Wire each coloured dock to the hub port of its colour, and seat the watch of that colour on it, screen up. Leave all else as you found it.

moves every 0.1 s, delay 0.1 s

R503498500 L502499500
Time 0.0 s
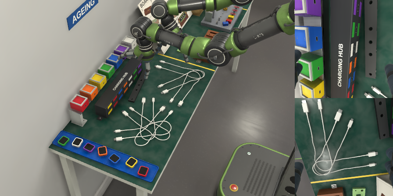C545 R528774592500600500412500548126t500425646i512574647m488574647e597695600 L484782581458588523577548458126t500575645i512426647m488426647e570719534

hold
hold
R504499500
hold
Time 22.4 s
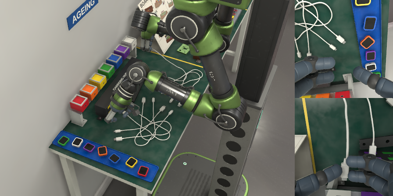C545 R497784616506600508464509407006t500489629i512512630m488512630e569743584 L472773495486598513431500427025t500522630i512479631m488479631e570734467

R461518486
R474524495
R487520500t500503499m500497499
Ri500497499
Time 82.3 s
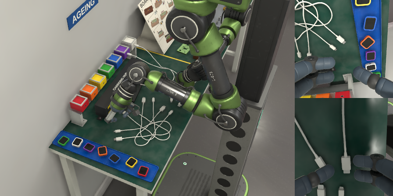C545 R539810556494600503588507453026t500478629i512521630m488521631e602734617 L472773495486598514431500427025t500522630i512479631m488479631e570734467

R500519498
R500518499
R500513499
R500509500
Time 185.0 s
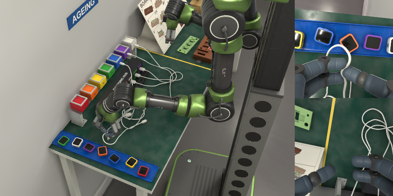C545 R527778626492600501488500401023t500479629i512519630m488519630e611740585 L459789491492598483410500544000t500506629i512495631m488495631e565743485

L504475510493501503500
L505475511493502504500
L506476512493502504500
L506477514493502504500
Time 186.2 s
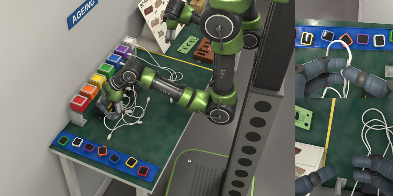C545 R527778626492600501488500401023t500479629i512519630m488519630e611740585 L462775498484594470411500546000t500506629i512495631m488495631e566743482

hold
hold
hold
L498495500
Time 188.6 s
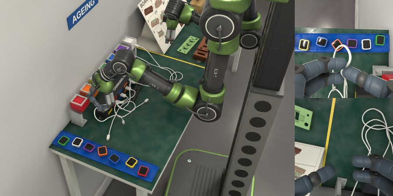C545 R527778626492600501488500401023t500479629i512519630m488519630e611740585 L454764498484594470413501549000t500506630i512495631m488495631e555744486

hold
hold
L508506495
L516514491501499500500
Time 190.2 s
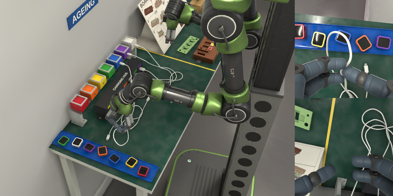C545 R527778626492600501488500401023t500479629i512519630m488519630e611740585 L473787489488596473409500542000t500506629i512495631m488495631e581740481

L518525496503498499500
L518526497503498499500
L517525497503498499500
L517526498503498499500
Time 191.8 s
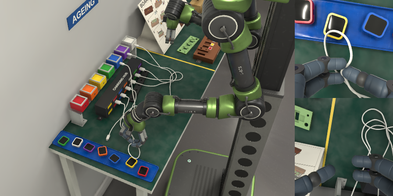C545 R527778626492600501488500401023t500479629i512519630m488519630e611740585 L485805488492598481407500537000t500506629i512495631m488495631e590737481

hold
hold
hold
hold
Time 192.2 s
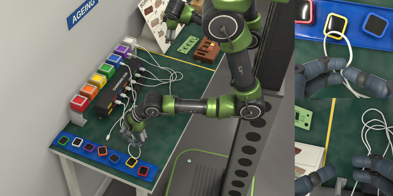C545 R527778626492600501488500401023t500479629i512519630m488519630e611740585 L485805488492598481407500537000t500506629i512495631m488495631e590737481

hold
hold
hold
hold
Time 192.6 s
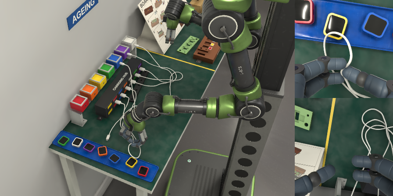C545 R527778626492600501488500401023t500479629i512519630m488519630e611740585 L485805488492598481407500537000t500506629i512495631m488495631e590737481

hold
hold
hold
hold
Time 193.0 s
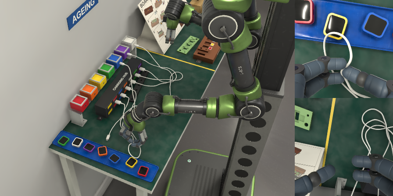C545 R527778626492600501488500401023t500479629i512519630m488519630e611740585 L485805488492598481407500537000t500506629i512495631m488495631e590737481

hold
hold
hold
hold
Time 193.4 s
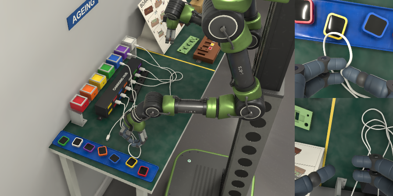C545 R527778626492600501488500401023t500479629i512519630m488519630e611740585 L485805488492598481407500537000t500506629i512495631m488495631e590737481

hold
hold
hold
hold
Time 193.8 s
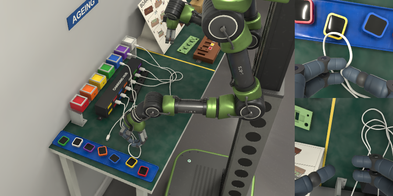C545 R527778626492600501488500401023t500479629i512519630m488519630e611740585 L485805488492598481407500537000t500506629i512495631m488495631e590737481

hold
L508502500
L516505500499501500500
L523507499498501501500
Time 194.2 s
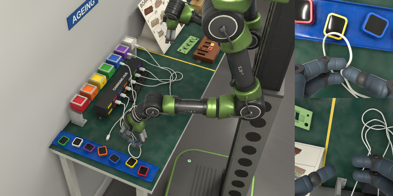C545 R527778626492600501488500401023t500479629i512519630m488519630e611740585 L487806488492598480407500537000t500506629i512495631m488495631e591736481

L526507499497501501500
L526507499
L525507500498501501500
L525507500498501501500
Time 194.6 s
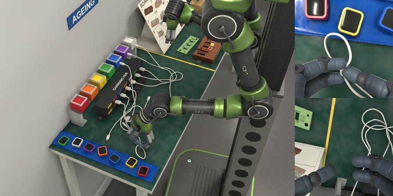C545 R527778626492600501488500401023t500479629i512519630m488519630e611740585 L495808487491597478408500538000t500506629i512495631m488495631e598732478

L525507500498502501500
L525507499498502501500
L523507497
L517505497
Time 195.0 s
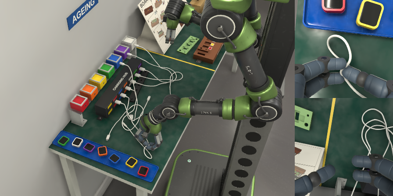C545 R527778626492600501488500401023t500479629i512519630m488519630e611740585 L502810487490596476408500540000t500506629i512495631m488495631e604729473

hold
hold
hold
L500500500
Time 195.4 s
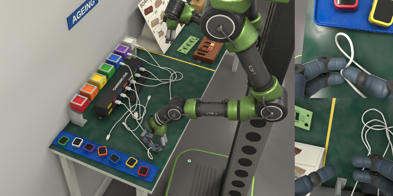C545 R527778626492600501488500401023t500479629i512519630m488519630e611740585 L505811487489596475408500540000t500506629i512495631m488495631e605728472

hold
hold
hold
hold
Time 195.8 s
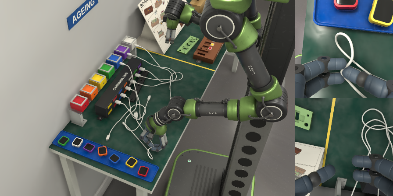C545 R527778626492600501488500401023t500479629i512519630m488519630e611740585 L505811487489596475408500540000t500506629i512495631m488495631e605728472

hold
hold
hold
hold
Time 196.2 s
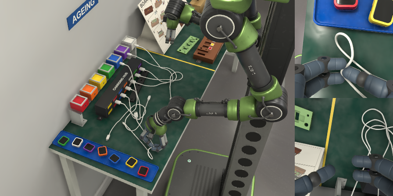C545 R527778626492600501488500401023t500479629i512519630m488519630e611740585 L505811487489596475408500540000t500506629i512495631m488495631e605728472

L500506502499502500500
L500512503499504500500t500495497
L500511503t500499498i500500498m500500498
Lt500508500i500492500m500492500
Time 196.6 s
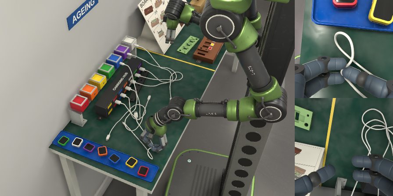C545 R527778626492600501488500401023t500479629i512519630m488519630e611740585 L505814487489596475409501542000t500506629i512495631m488495631e604728471

L500502501t500513500i500487500m500486500
Lt500514501i500486501m500486501
hold
Lt500504500i500496500m500496500
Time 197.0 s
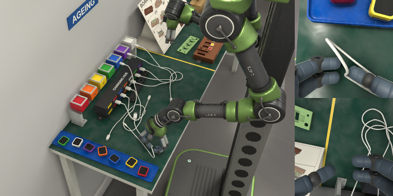C545 R527778626492600501488500401023t500479629i512519630m488519630e611740585 L505815488489596475410501543018t500518629i512483631m488483631e604728471

Lt500501500
hold
hold
hold
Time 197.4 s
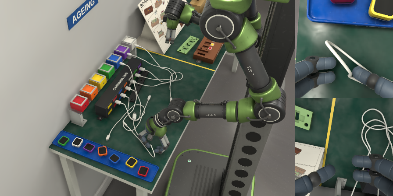C545 R527778626492600501488500401023t500479629i512519630m488519630e611740585 L505815488489596475410501543023t500521629i512481631m488481631e604728471

hold
L500500500
hold
hold
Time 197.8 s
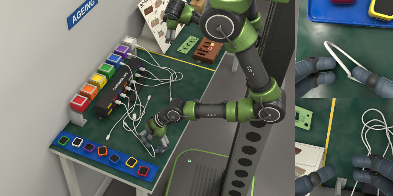C545 R527778626492600501488500401023t500479629i512519630m488519630e611740585 L505815488489596475410500543023t500521629i512481631m488481631e604728471

L500493501t500502500i500498500m500498500
L500485502
L499476503
L496471505501501500500
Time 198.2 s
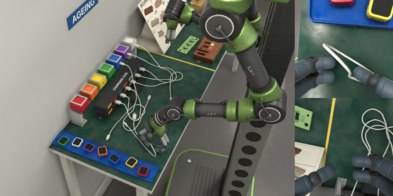C545 R527778626492600501488500401023t500479629i512519630m488519630e611740585 L505810488488596475410500543026t500522630i512479631m488479631e604728470

L489472511502505499500
L479476518504510498500
L472480522506514497500
L468483524507516496500
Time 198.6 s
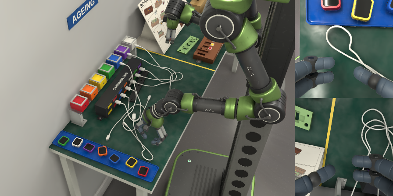C545 R527777626492600501488500401023t500479629i512519630m488519630e611740585 L498802494488597481415500553027t500522630i512479631m488479631e602730472

L467483524507517495500
L467483524507517495500
L468482523507517495500
L470483523506519495500
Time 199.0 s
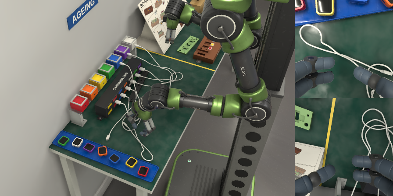C545 R527778626492600501488500401023t500479629i512519630m488519630e611740585 L489797501491599489425500567027t500522630i512479631m488479631e591736478

L477487520505530495500
L485492517503542497500
L491495514502551498500
L494497513501555499500
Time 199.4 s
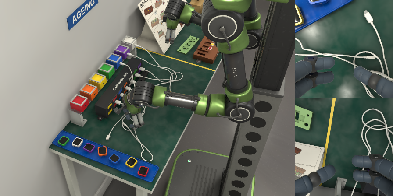C545 R527778626492600501488500401023t500479629i512519630m488519630e611740585 L482794508493600496459501591027t500522630i512479631m488479631e579740483

L494497512501557499500
L495497511501557499500
L495497510501557499500
L495498510501557500500
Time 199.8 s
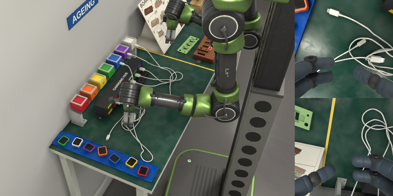C545 R527778626492600501488500401023t500479629i512519630m488519630e611740585 L480793512493600502523500597027t500522630i512479631m488479631e566743485

L497498510500554508500
L498498510500551517500
L500498510499549524500
L501499510497549526500
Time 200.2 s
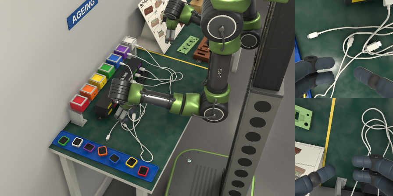C545 R527778626492600501488500401023t500479629i512519630m488519630e611740585 L479793516477597510578512562027t500522630i512479631m488479631e562743485

L501499510493550526500
L501500509490550524500
L500500508487551521500
L501501507485551518500
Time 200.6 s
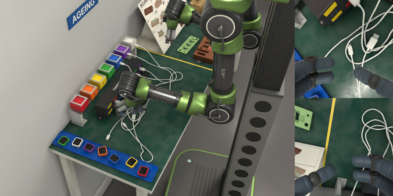C545 R527778626492600501488500401023t500479629i512519630m488519630e611740585 L478793518461590517592537515027t500522630i512479631m488479631e566743482

L501500507483552515500
L501501507481552512500
L501500507480552509500
L501501507478552506500
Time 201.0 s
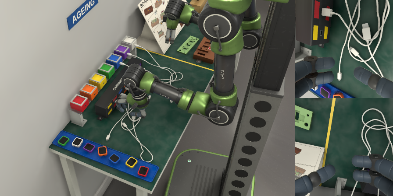C545 R527778626492600501488500401023t500479629i512519630m488519630e611740585 L478793521460588523571546447027t500522630i512479631m488479631e566743481

L501501507477552503500
L501501508476551500500
L501501508475551496500
L502502509475550492500
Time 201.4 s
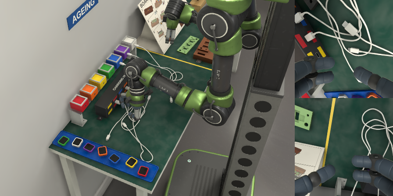C545 R527778626492600501488500401023t500479629i512519630m488519630e611740585 L478793523471594520533529410027t500522630i512479631m488479631e561743482

L503503509475549487500
L504504510475548484500
L505504509479548485500
L507505509484550488500
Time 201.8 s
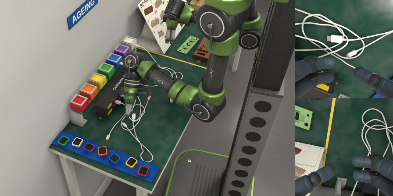C545 R527778626492600501488500401023t500479629i512519630m488519630e611740585 L480795526493600503480501402027t500522630i512479631m488479631e553744487

L508506507490552493500
L508506506495555498500
L508507505499556500500
L508508505501557501500
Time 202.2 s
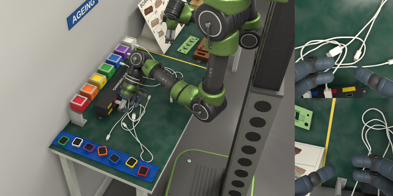C545 R527778626492600501488500401023t500479629i512519630m488519630e611740585 L482797529498600496427496432027t500522630i512479631m488479631e558744483

L508509506501557501500
L507511505501555502500
L506516504501546502500
L504520503502534501500
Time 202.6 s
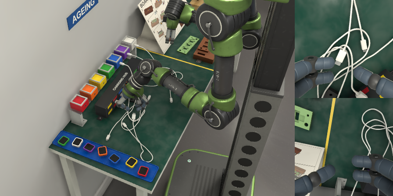C545 R527778626492600501488500401023t500479629i512519630m488519630e611740585 L484802531495600498400495494027t500522630i512479631m488479631e566742474

L503517502502520501500
hold
hold
L501500500500501500500
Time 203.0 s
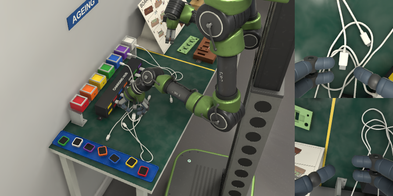C545 R527778626492600501488500401023t500479629i512519630m488519630e611740585 L485805531495600500400495506027t500522630i512479631m488479631e569742473

hold
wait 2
L500510502500501501500t500498499i500501499m500501499
L499519504501502502500t500496498i500503499m500503499
L500525504t500499500i500501500m500501500
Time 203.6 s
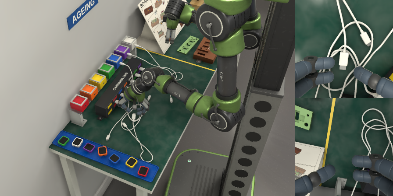C545 R527778626492600501488500401023t500479629i512519630m488519630e611740585 L485808532494600500400494507024t500521629i512480630m488480630e569742473

L500523502t500498499i500502499m500502499
L500517499t500501501i500500501m500500501
L500512496
L500506493
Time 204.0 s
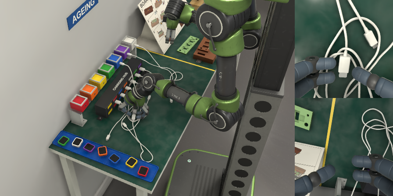C545 R527778626492600501488500401023t500479629i512519630m488519630e611740585 L484814532493600501401493508022t500520629i512481630m488481630e568742473

L500503491
hold
hold
Lt500500501
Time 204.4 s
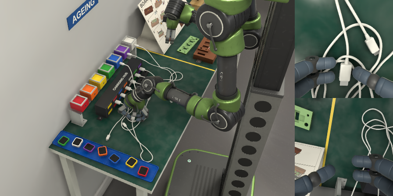C545 R527778626492600501488500401023t500479629i512519630m488519630e611740585 L484815530493600501401493508023t500521629i512481631m488481631e569742473

Lm500500499
hold
hold
hold
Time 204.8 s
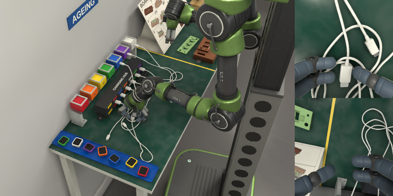C545 R527778626492600501488500401023t500479629i512519630m488519630e611740585 L484815530493600501401493508023t500521630i512481631m488481630e569742473

L501500499
L501500498
hold
Lm500500501
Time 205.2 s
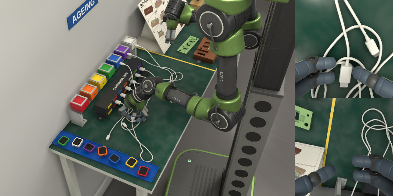C545 R527778626492600501488500401023t500479629i512519630m488519630e611740585 L484815530493600501401493508023t500521630i512481631m488481630e569742473

hold
Lt500500499
hold
hold
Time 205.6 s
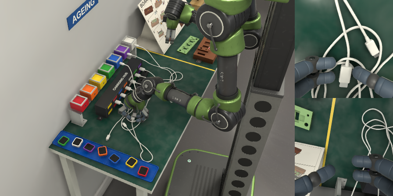C545 R527778626492600501488500401023t500479629i512519630m488519630e611740585 L484815530493600501401493508023t500521630i512481631m488481631e569742473

hold
L500501500500503500500m500499500
L500503501500505500500t500496500i500505499m500504500
L500503500500505500500m500505500
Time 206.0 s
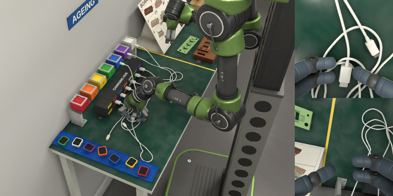C545 R527778626492600501488500401023t500479629i512519630m488519630e611740585 L484815530493600501401493510023t500520629i512481631m488481630e570742473

Lt500496501i500505500
Lt500501500i500505500m500499500
Li500505500
Li500506500
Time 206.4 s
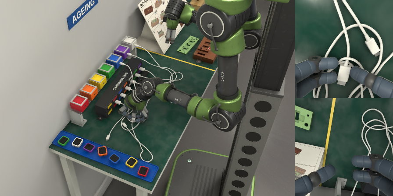C545 R527778626492600501488500401023t500479629i512519630m488519630e611740585 L484816530493600501401493513017t500518629i512484631m488484630e570741473

Lt500498499i500501499m500501500
Lt500495499i500503498m500503500
Lt500493497i500504497m500505499
Lm500504499
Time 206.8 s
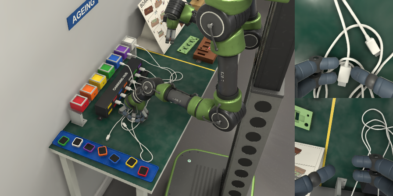C545 R527778626492600501488500401023t500479629i512519630m488519630e611740585 L484816530493600501401493513015t500516628i512485631m488484630e570742473

Lt500496498
hold
Lm500504499
Lt500499500i500503499
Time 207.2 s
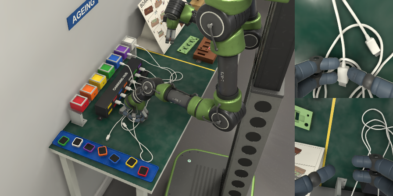C545 R527778626492600501488500401023t500479629i512519630m488519630e611740585 L484816530493600501401493513011t500513627i512486630m488485630e570741473

Lt500500501i500502499m500502499
hold
hold
L500498502i500502499m500503499
